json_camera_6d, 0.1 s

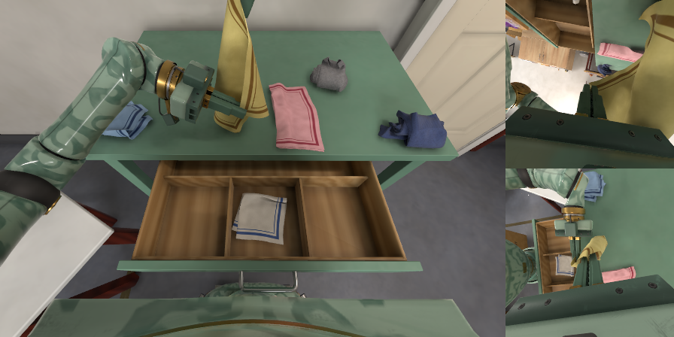R -13 -249 292, -46 48 75, -8 -86 50, 2. L -25 -118 392, 92 31 22, 17 -85 50, 2. Base. Head 0 60. Camera 1186, 0 -50 -87
{"right": {"position": [-0.013, -0.249, 0.292], "rotation": [-0.885, -0.167, -0.434, -0.081, -0.864, 0.497], "gripper": 0.002}, "left": {"position": [-0.025, -0.118, 0.392], "rotation": [-0.347, 0.421, 0.838, 0.168, -0.851, 0.497], "gripper": 0.002}, "base": [0.000, 0.000, 0.000], "head": [0.001, 1.047]}

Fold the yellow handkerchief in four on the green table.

{"right": {"position": [-0.008, -0.246, 0.289], "rotation": [-0.902, -0.165, -0.398, -0.055, -0.872, 0.486], "gripper": 0.000}, "left": {"position": [-0.046, -0.124, 0.384], "rotation": [-0.420, 0.405, 0.812, 0.151, -0.852, 0.502], "gripper": 0.000}, "base": [0.000, 0.000, 0.000], "head": [0.001, 1.046]}
